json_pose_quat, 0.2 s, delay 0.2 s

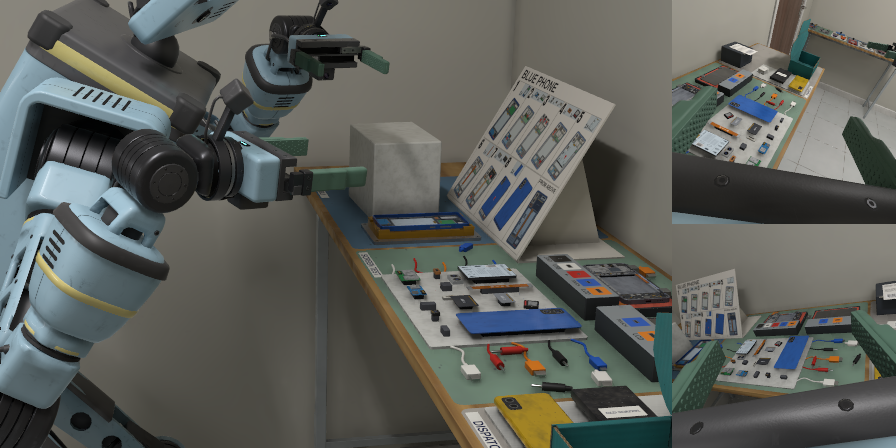R 373 -395 297, 85 52 -7, 52 -85 -8, 110. L 429 185 317, 44 -89 -14, -89 -45 3, 110. Base. Camera 341 -1619 585, 4 96 -28, 100 -3 1
{"right": {"position": [0.373, -0.395, 0.297], "rotation": [0.214, -0.712, -0.170, -0.647], "gripper": 0.110}, "left": {"position": [0.429, 0.185, 0.317], "rotation": [0.354, 0.647, -0.387, 0.554], "gripper": 0.110}, "base": [0.000, 0.000, 0.000]}

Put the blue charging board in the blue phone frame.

{"right": {"position": [0.373, -0.396, 0.297], "rotation": [0.214, -0.711, -0.170, -0.647]}, "base": [-0.011, -0.067, -0.022]}
